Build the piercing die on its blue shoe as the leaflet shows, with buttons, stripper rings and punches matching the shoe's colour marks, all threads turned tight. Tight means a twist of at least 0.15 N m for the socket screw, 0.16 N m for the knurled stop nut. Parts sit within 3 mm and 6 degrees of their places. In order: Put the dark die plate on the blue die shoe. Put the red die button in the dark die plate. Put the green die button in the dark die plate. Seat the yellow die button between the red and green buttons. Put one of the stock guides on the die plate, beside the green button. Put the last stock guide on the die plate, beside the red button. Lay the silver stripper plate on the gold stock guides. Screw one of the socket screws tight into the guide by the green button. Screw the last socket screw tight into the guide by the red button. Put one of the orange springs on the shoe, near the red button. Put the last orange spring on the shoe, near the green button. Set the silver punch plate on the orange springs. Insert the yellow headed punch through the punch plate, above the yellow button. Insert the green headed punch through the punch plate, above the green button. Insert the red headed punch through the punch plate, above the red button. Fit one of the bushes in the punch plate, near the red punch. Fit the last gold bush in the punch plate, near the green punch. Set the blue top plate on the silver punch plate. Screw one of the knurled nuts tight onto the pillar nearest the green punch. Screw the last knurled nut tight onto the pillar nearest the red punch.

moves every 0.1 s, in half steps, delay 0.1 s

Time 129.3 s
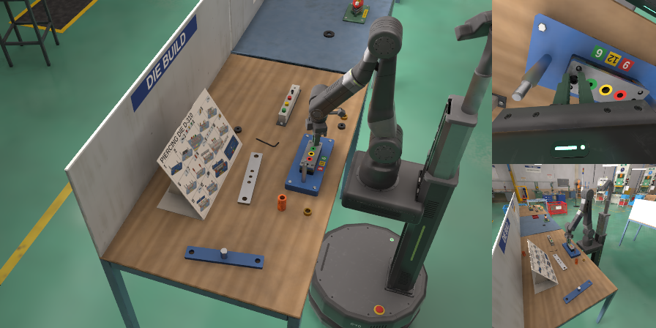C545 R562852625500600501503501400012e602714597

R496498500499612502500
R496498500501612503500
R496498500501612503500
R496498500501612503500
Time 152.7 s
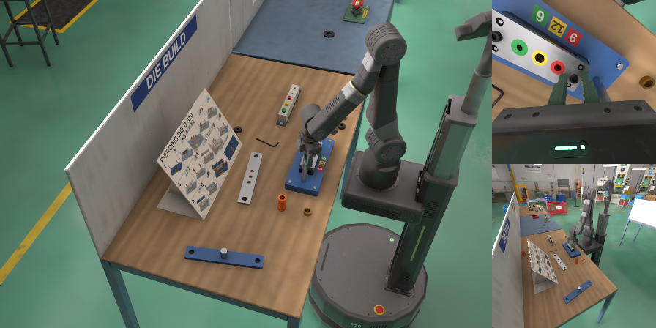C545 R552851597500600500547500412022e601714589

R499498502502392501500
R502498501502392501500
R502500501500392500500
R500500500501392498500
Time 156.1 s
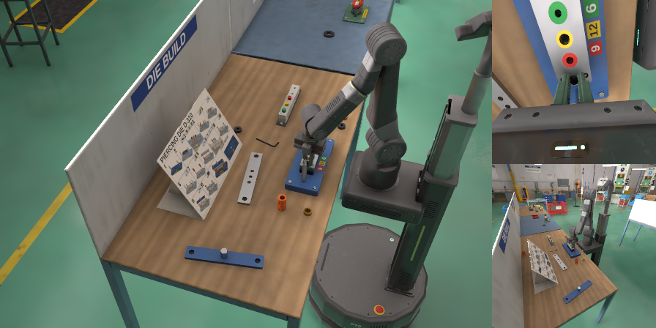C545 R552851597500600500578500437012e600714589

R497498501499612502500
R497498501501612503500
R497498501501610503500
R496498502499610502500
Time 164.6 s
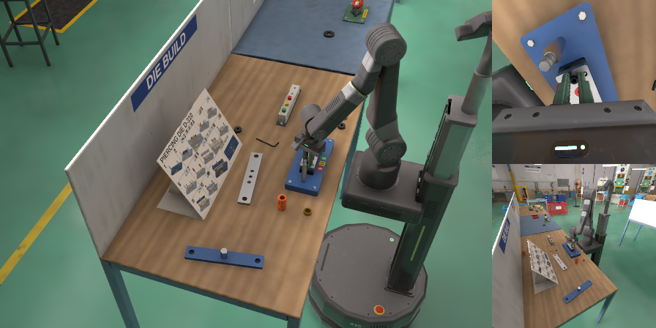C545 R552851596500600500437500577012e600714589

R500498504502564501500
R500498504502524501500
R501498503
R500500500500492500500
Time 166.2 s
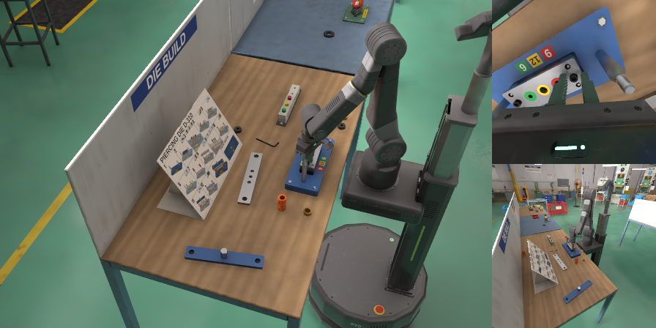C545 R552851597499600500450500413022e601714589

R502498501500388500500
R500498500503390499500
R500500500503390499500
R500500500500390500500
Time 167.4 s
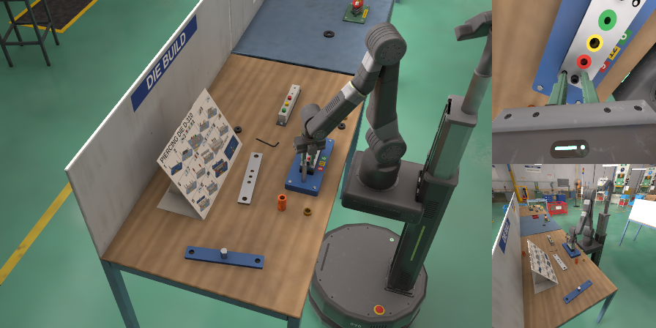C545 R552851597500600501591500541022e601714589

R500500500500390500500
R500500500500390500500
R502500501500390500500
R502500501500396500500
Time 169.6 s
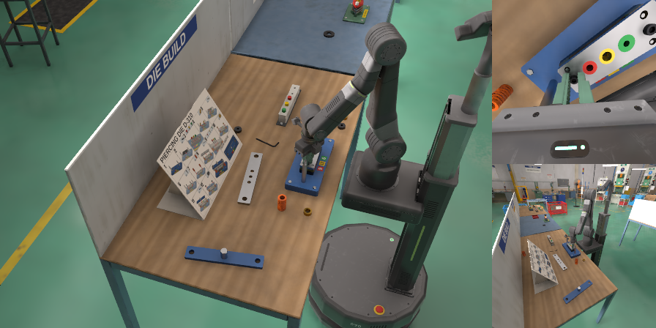C545 R552851597500600500589500546012e601714589

R500498500500610500500
R498498499500610500500
R498498499499612502500
R498498499499612502500
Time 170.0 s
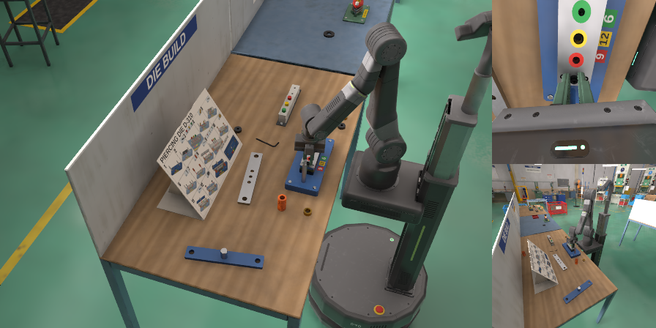C545 R552851597500600501597500475012e601714589

R497498501499610502500
R497498501499610502500
R496498500499610502500
R496498500499610502500
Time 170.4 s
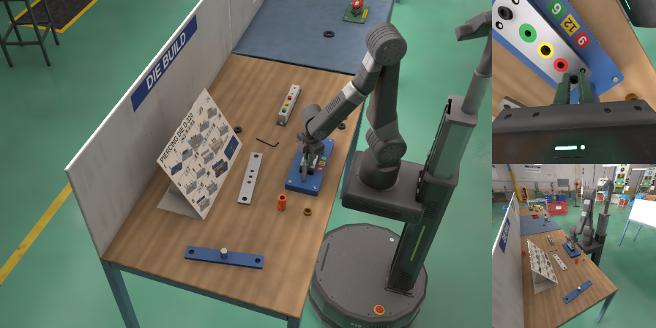C545 R552851597500600500536500407012e601714589

R495498502499610502500
R495498502499612502500
R496498502499612502500
R496498502501610503500
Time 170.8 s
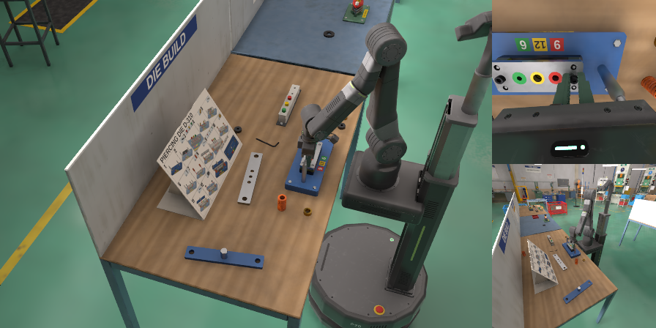C545 R552851596500600500464500407012e601714589

R496498502502610501500
R496498502500610500500
R497498505499610502500
R497498505501610503500
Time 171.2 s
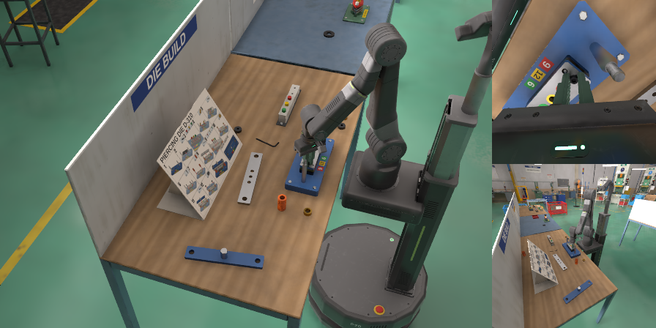C545 R552851596500600500404500474012e600714589

R498498503502610501500
R498498503502612501500
R498498503500612500500
R500498504499610502500
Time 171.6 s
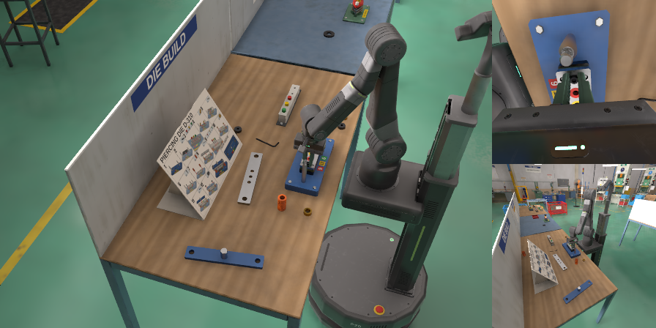C545 R552851596500600500416500554012e600714589

R500498504502602501510
R500498504502564501500
hold
R501498503500504500500
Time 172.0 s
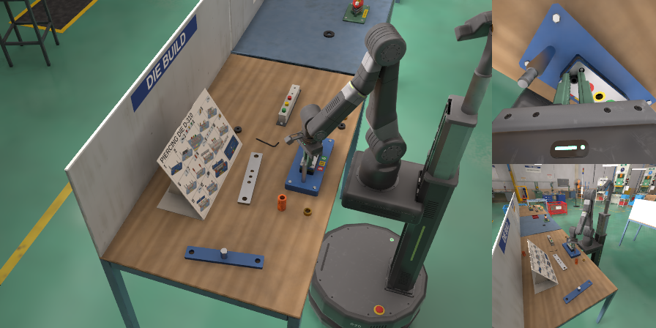C545 R552851596500600500460500592012e600714589

hold
hold
R500498500502496501500
R500500500502482501500
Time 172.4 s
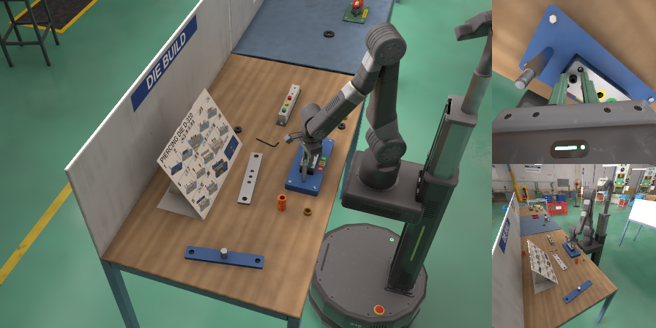C545 R552851597500600500462500592022e600714589

R502502501500464500500
R502502501500432500500
R500500500500404500500
R500500500500392500500
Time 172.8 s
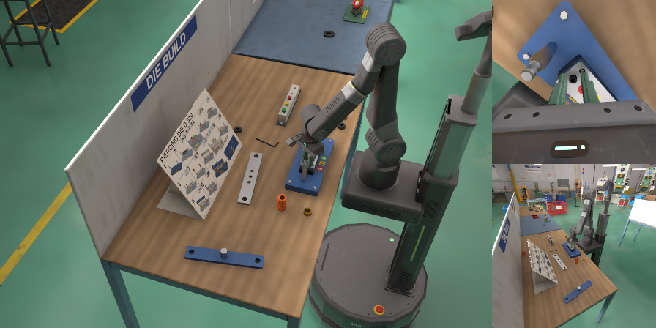C545 R552851597499600501436499577022e600714589

R502500501501390498500
R502500501501390498500
R500498500500390500500
R500498500500390500500
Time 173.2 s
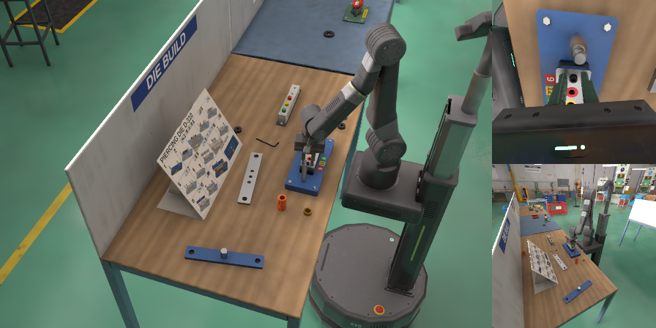C545 R552851597500600500400500495022e600714589

R500500500500390500500
R500500500500390500500
R502500501501390498500
R502500501503390499500
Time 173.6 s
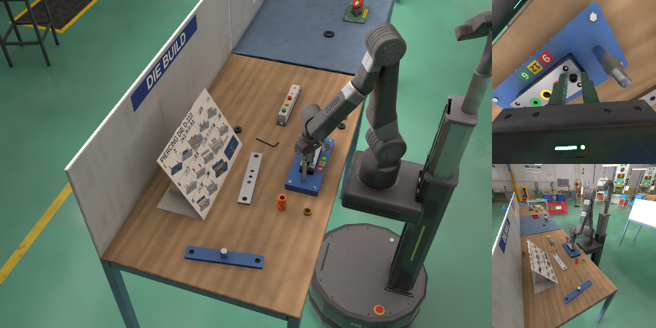C545 R552851597499600500436500423022e600714589

R500500500500390500500
R500498500500390500500
R499498502500390500500
R502500501500390500500
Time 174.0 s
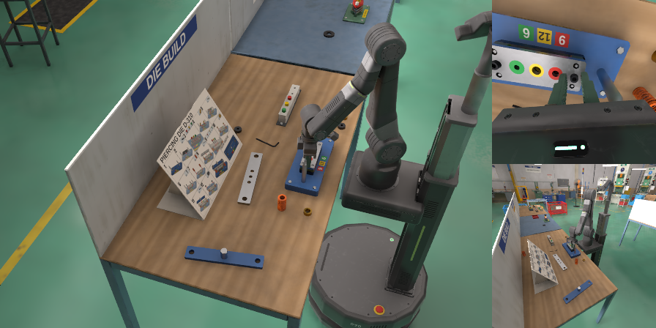C545 R552851597499600500514500401022e600714589

R502500501500390500500
R500500500503388499500
R500500500503388499500
R500500500500390500500
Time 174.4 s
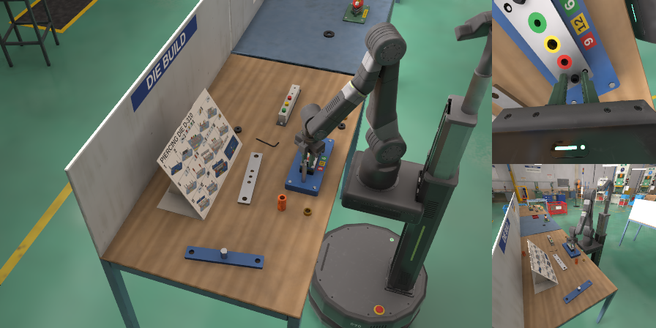C545 R552851597500600501583501445022e600714589

R502500501500390500500
R502498501500390500500
R500498500500390500500
R500500500500390500500
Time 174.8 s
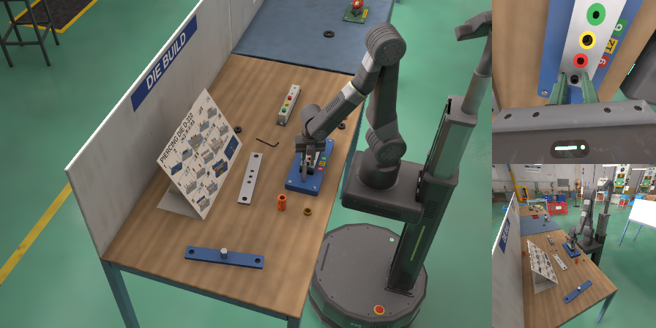C545 R552851597500600500597500524022e600714589

R500500500500398500500
R500500500500436500500
hold
R502500501502496501500
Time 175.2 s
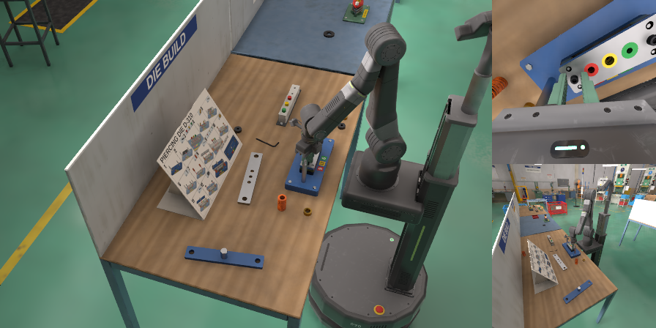C545 R552851597500600500568500574022e600714589

R502500501500500500478
hold
hold
hold
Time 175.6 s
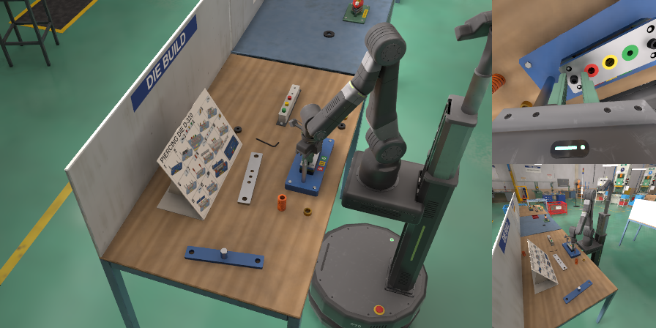C545 R552851597500600500566500575022e600714589

hold
hold
R500498500500508500500
R500498500500546500500
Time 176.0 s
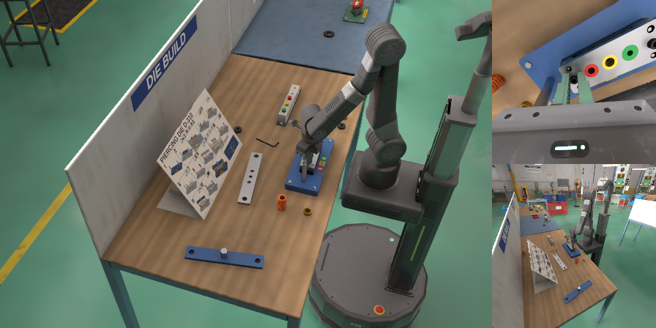C545 R552851597500600500567500574012e600714589

R500498500500586500500
R500498500500604500500
R500498500500608500500
R500498500500610500500
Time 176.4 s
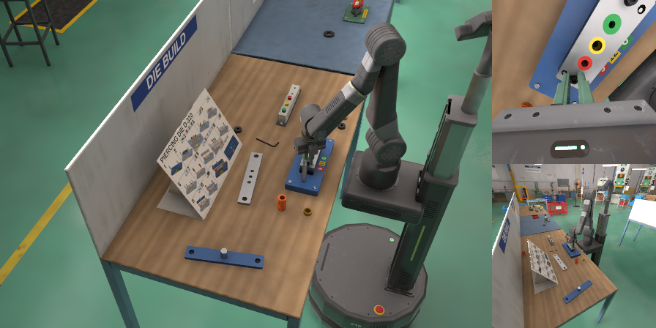C545 R552851597500600500598500520012e600714589

R498498499499610502500
R498498499499610502500
R498498499499610502500
R497498501499610502500
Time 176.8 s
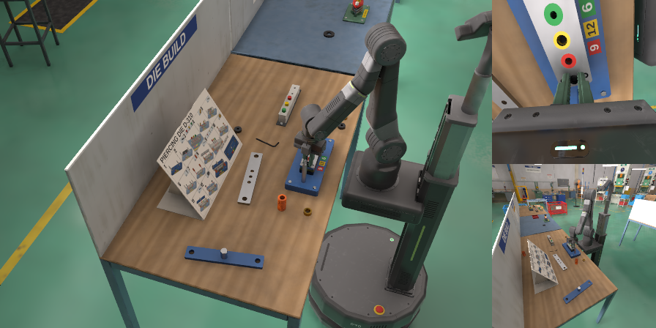C545 R552852597500600500581500441012e600714589

R496498500499610502500
R496498500499608502500
R496498500499608502500
R495498502499610502500
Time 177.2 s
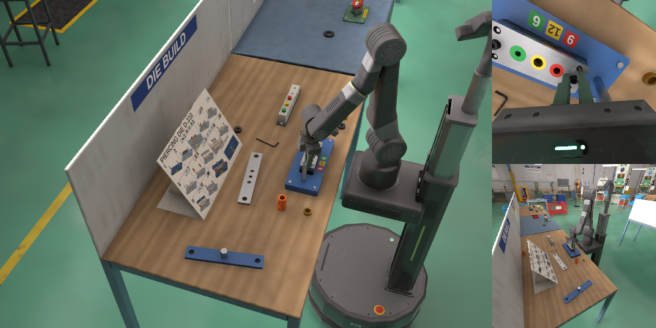C545 R552852596500600500511500401012e600714589

R495498502499610502500
R496498502499610502500
R496498502501610503500
R496498502502610501500
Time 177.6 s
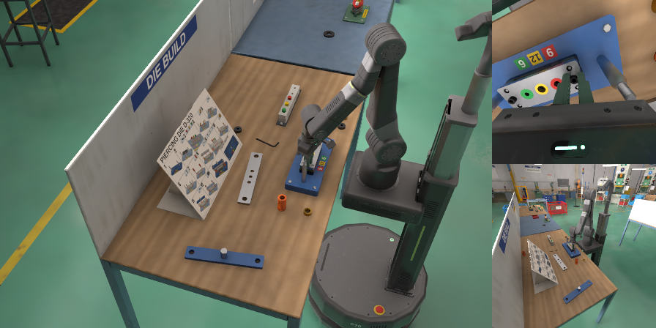C545 R552852596500600500427500432012e600714589

R498498503500610500500
R499498502499610502500
R500498500499610502500
R498498499499610502500
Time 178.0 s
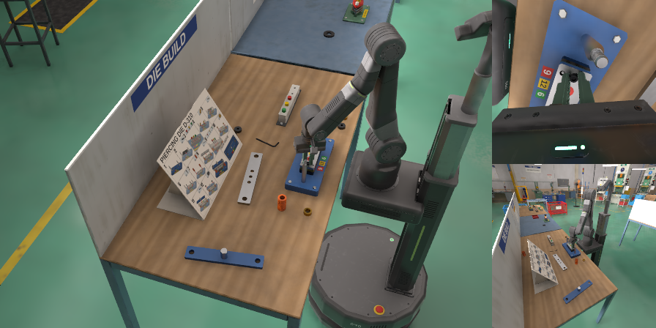C545 R552852597500600500400500507012e600714589

R498498499499604502500
R497498501499566502500
R497498501
hold
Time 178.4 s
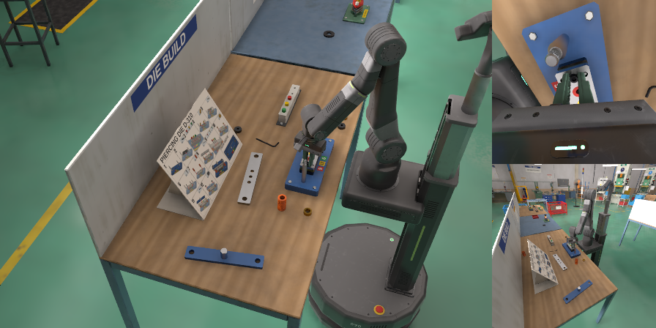C545 R552852597500600500416500554012e600714589

hold
R497498501502500501512
hold
hold
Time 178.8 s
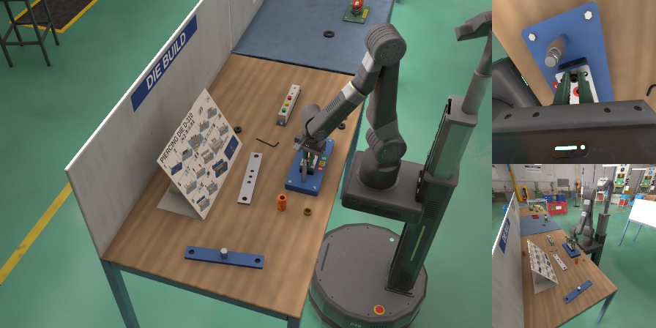C545 R552852597500600501416500554012e600714589

hold
hold
hold
R502492501
R502476501
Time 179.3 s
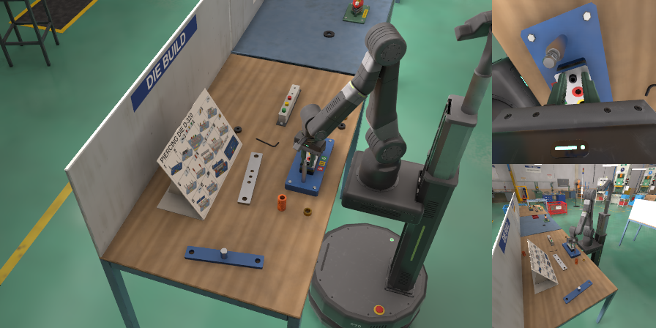C545 R552851597499600501416499554024e600714589

R497454494500500500526
R489432482
R479424468
R469426453498502499500
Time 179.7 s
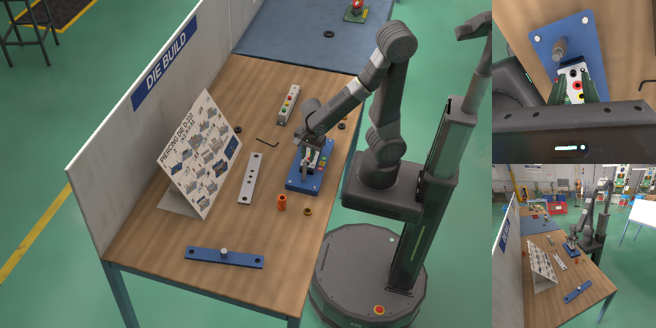C545 R550840594499600501416499554040e614712591

R458450440
R451486429500502500500
R448522425
R450546430
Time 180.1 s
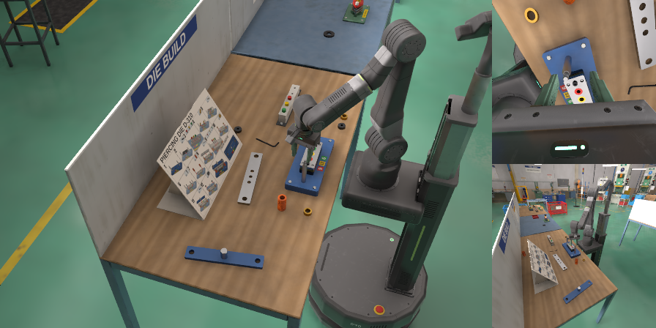C545 R541832580499600501417499555050e608713587

R454558435498502499500
R455562438
R459560442499502502500
R467552449
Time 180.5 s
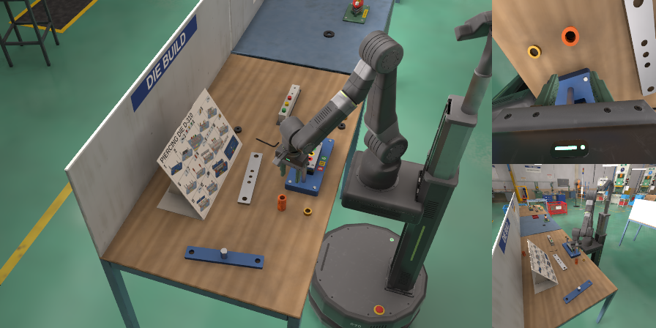C545 R530845566500600501417500556050e589718576

R474540460
R479528472
R488516484
hold
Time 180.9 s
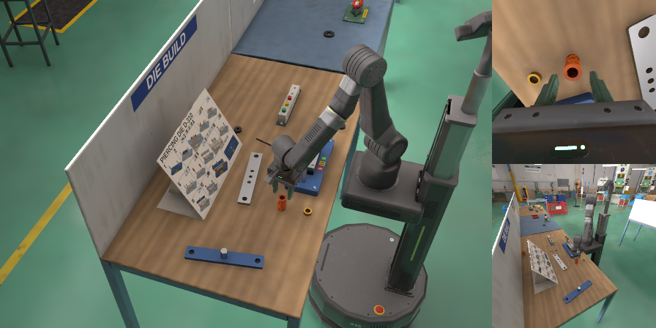C545 R525852558500600501418499557050e582722571

hold
hold
hold
hold
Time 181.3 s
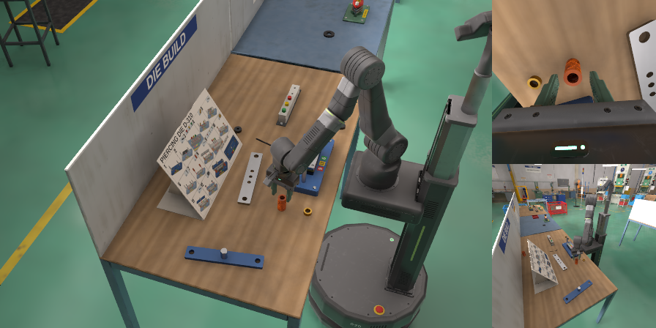C545 R525853557499600501418499557050e581722570

hold
R502498504
hold
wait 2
R504516500
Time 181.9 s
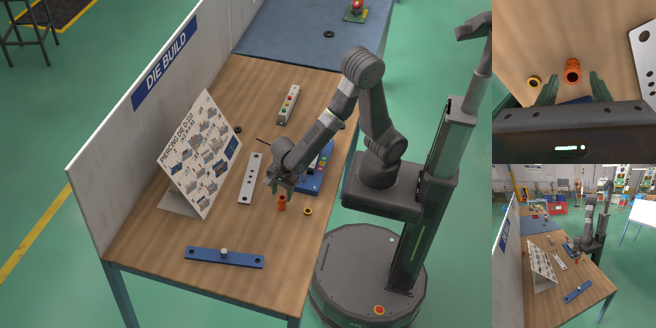C545 R525853557499600501418499557050e581722570

R504532500
R504530500
R503518502
hold
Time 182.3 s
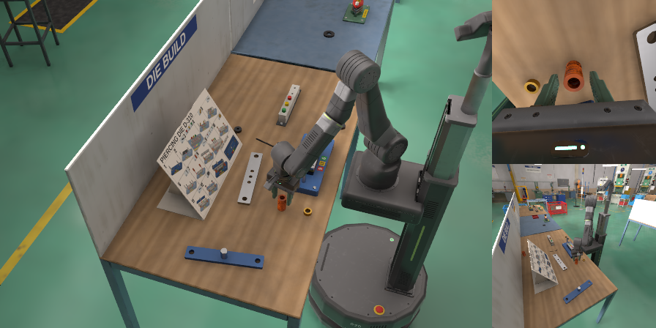C545 R525858557499600501418499557050e578724568

hold
hold
R502498501500502500460
R502500501500502500460
R502500501500500500460
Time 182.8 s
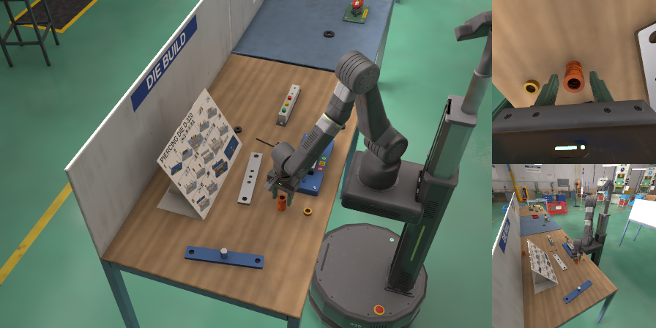C545 R525859557499600501418499557050e577724568

hold
R502498501500500500467
hold
R501492503
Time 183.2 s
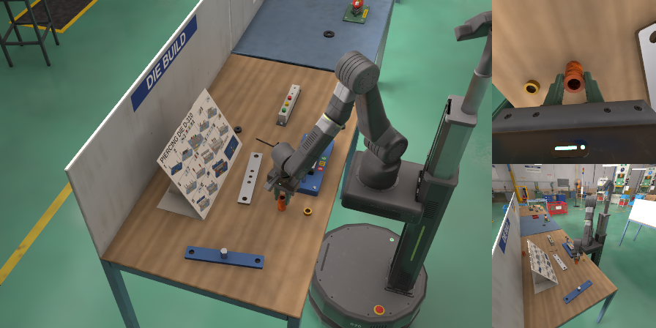C545 R525859557500600501418499557031e577724568

R501482503
R507462508
R519438520
R530422536
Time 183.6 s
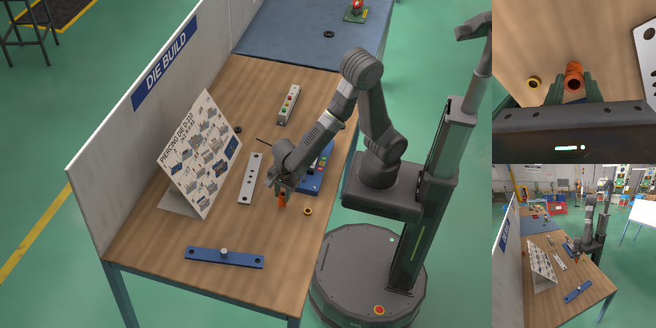C545 R526853558500600501418499557031e581722570

R539420545
R543420550
R544422552
R542422551
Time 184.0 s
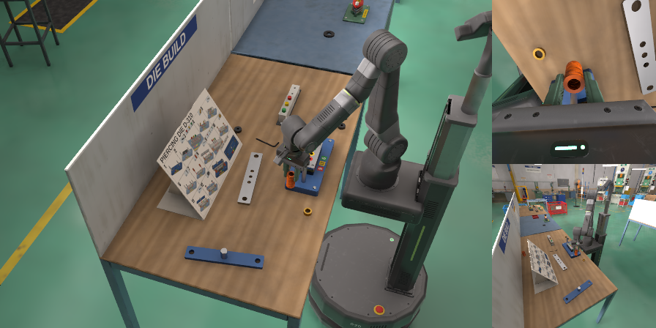C545 R536834569499600500418499557031e604714584

R542424551
R543436550
R541458549
R533484539
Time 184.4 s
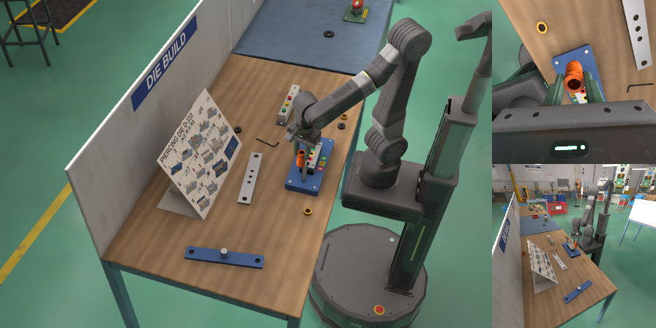C545 R545820580499600500418499557031e622712593

R519508522
R506516510
R501510503
hold
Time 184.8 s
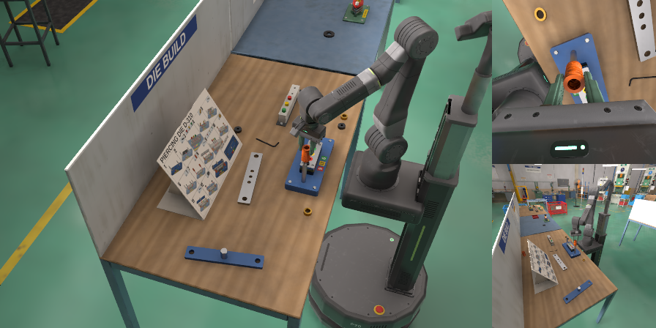C545 R547822584500600501418499557031e624712594

hold
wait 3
R498500499
hold
hold
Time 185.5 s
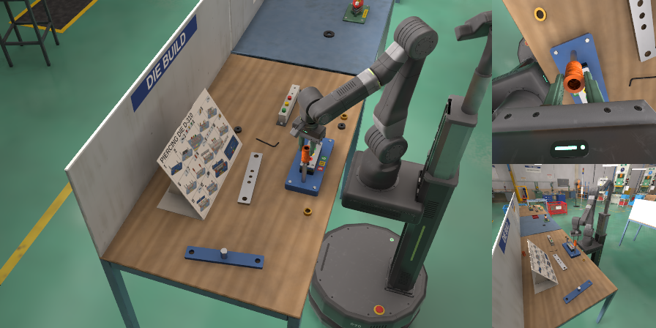C545 R547822583500600501418499557031e624712593

hold
hold
R500502500
R500510500
R502520501
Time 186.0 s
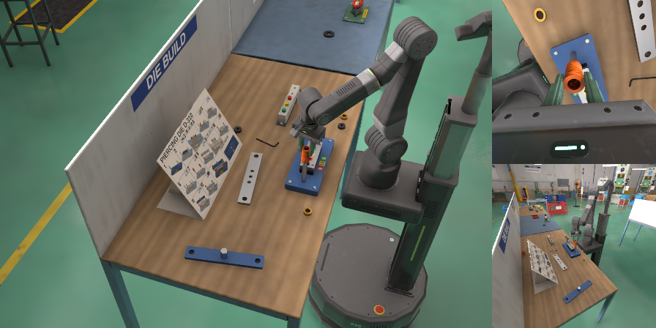C545 R547823583499600501418499557031e623712593

R501532503
R499542502
R500554500
R500562500
